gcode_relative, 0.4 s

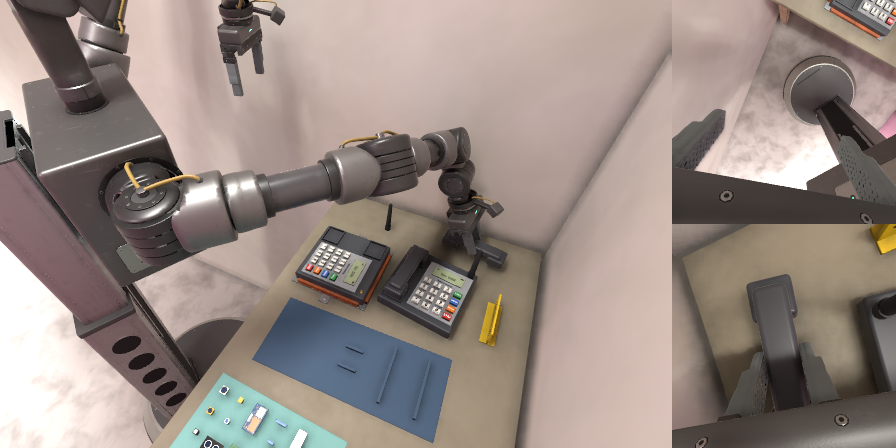R 716 -416 42, 19 -38 -90, -94 -34 -5, 31. L 376 70 394, 0 0 -100, -76 -65 0, 110. Base. Camera 74 -733 754, 39 58 -71, 82 -57 -1

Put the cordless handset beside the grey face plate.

T1 G91 G1 X-41.6 Y31.8 Z49.8 A0.2 B0.4 C1.6 S25.8
